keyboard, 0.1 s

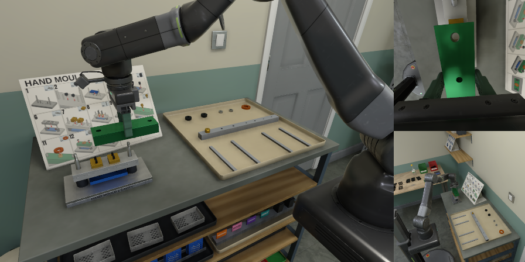R -196 324 602, 1 100 0, -47 0 88, 56. Base. Camera 499, 1 48 88, 100 -3 0

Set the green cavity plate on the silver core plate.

> a18 f2 s9 x10
